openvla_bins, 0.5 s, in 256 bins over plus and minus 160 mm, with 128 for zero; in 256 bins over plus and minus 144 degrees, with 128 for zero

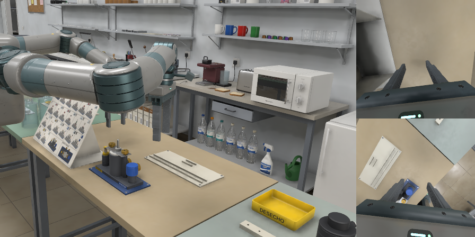R -55 48 1100, -5 96 28, -30 26 -92, 80. L -297 22 1599, -5 96 28, 74 -16 66, 70. Base. Camera 590, 5 -96 -28

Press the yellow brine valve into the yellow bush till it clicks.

done
